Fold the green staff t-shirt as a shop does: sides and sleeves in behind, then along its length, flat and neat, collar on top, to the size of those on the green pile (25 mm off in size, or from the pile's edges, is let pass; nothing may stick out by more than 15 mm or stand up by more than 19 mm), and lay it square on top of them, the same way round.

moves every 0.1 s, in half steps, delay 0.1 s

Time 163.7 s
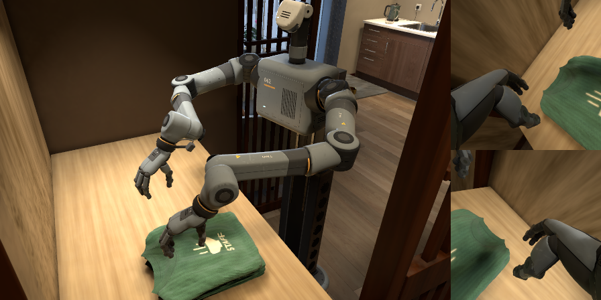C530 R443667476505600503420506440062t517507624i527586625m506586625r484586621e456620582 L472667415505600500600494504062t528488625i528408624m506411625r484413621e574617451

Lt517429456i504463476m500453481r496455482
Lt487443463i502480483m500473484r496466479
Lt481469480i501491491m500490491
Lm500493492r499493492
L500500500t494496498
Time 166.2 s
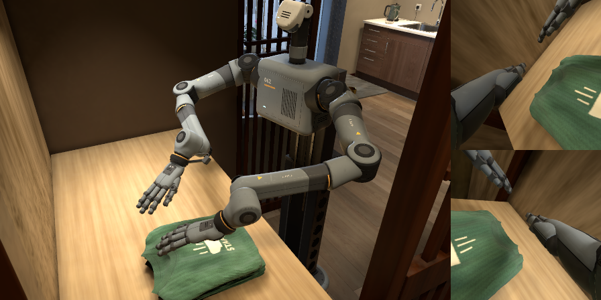C530 R452685475493598483443483420028t558603574i533642597m506653601r478644597e456633594 L478685424482598501598518499028t558397574i533357597m506347601r478355597e594627451

R527548501483476509500 L521550525502504518500
R525546499485478510500 L519548523500504517500
R525546499486478509500 L518546522500504517500
R523542499487480507500e516534515 L518542519500504514500
R520538499487482507500 L516538518500504514500
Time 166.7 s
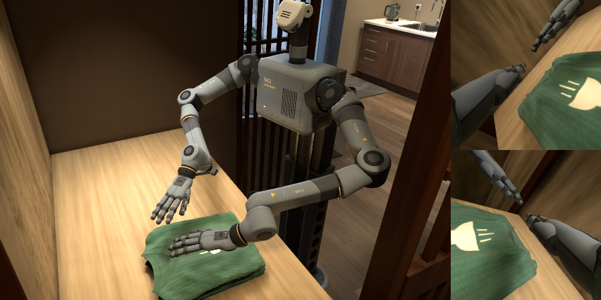C530 R459698474490594468464467413028t558603574i533642597m506653601r478644597e461643599 L483698430467594502594533495028t558397574i533357597m506347601r478355597e602635454

R518534498489484506500 L512534517500502511500
R516530501492486506500 L510532515502502510500
R510520501493490504500 L507520510500502508500
L504510504
R500502500
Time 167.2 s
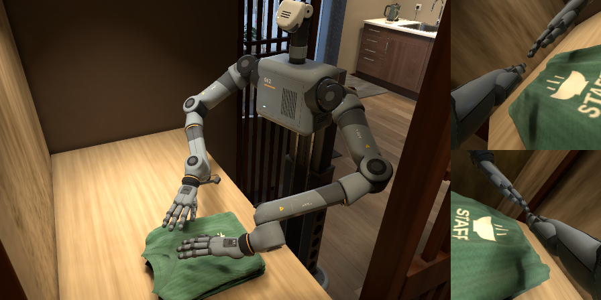C530 R463705474489591459477458412028t558603574i533642597m506653601r478644597e465651602 L485705434458591503590542493028t558397574i533357597m506347601r478355597e605641457

hold
R500500500
R499502499500496500500 L500504503
R497510500500490500500 L497510506500496500500
R493516502500486500500 L496516507500494500500
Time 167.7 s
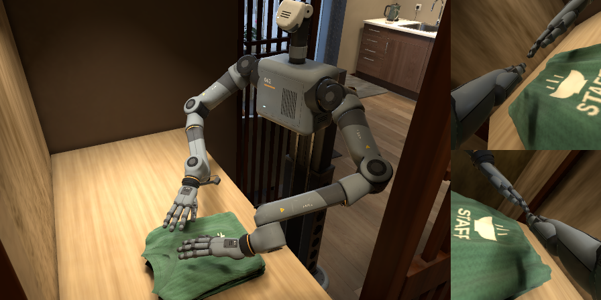C530 R463706473490591459479457412028t558603574i533642597m506653601r478644597e465651602 L485706434458591503590542493028t558397574i533357597m506347601r478355597e605641457

R492520500497482500500 L493520507500492503500
R490524499497480500500 L493524507500492503500
R492526500497478500500 L493526507500492503500
R490522499497478500500 L492524509500492503500
R489524500497478500500 L493524510500492503500e499532518
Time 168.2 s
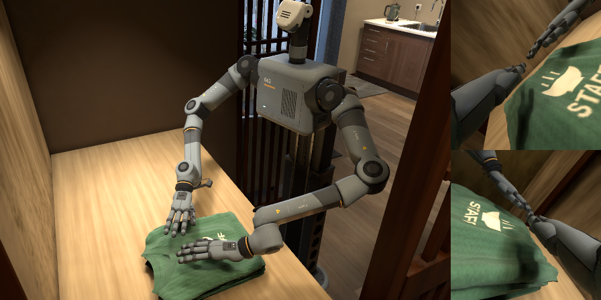C530 R461712473498590456495456410028t558603574i533642597m506653601r478644597e467653600 L483713436456590500590544500028t558397574i533357597m506347601r478355597e603644458

R490522499499482499500 L495522511499492501500e502542527
R493518499499484499500 L496520510499494501500e502544530
R496514499499490501500 L496516504499496501500e501534523
R499516501500496500500 L500516500
R500518500 L500516500
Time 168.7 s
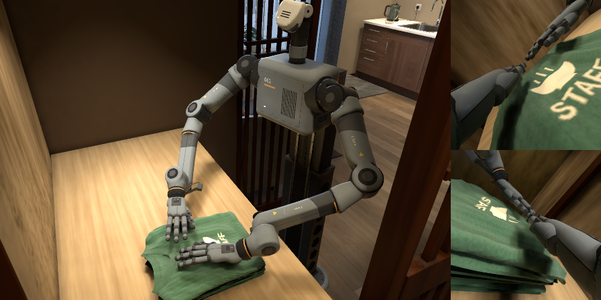C530 R460717473504589455508454411028t558603574i533642597m506653601r478644597e468654597 L482718438455589497589545505028t558397574i533357597m506347601r478355597e603652464

R500516500500500500500 L501516499
R500516500 L500516500
R499518501 L500516500
R501518501 L500518500
R501516501 L500516500
